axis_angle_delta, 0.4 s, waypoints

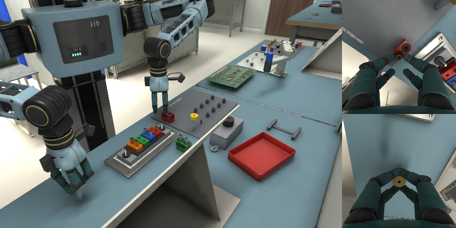R 533 -227 59, 0 0 -100, 90 43 0, 0, tips 19 -3 130, 19 4 130, -19 4 130, -19 -2 129. L 363 142 61, 0 0 -100, 84 -55 0, 17, tips 18 17 131, 19 -16 131, -19 -17 131, -19 17 131. Base. Camera 997 -270 508, -68 50 -53, 60 80 -2

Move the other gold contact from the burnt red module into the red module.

right position: 0.0 0.0 0.0; thumb: 0.0 0.4 -0.2; index: 0.0 -0.9 -0.5; middle: 0.0 -0.6 -0.3; ring: 0.0 0.6 -0.3
left position: 0.0 0.0 -0.4; rotation: -0.05 0.09 0.99 0.5; gripper: 0.0; thumb: 0.0 -0.6 0.0; index: 0.0 0.7 0.0; middle: 0.0 0.5 0.0; ring: 0.0 -0.6 0.0
base: 0.0 0.0 0.0
